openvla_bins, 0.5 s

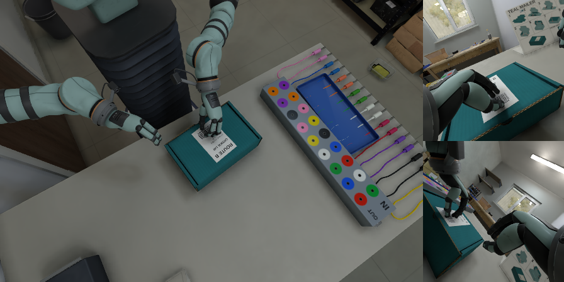R -147 -6 589, 53 53 66, 71 15 -69, 15, tips 13 26 104, 18 52 105, 4 53 106. L -18 -30 660, -27 65 71, -60 -69 40, 14, tips 12 -25 105, 18 -52 105, 4 -53 105. Base. Camera 697, 0 -34 -94

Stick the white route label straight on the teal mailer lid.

128 128 128 128 128 128 46 128 128 128 128 128 128 128 128 128 128 126 120 128 128 128 43 128 127 128 128 128 128 128 128 128 128 128 128
